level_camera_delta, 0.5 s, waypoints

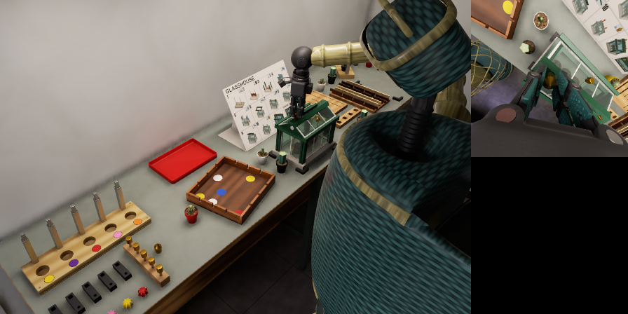R 248 880 1416, 0 100 0, 34 0 94, 23. Base. Camera 1134, 0 62 79, 100 0 0

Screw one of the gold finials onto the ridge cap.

R500501499500619500477 B500500500
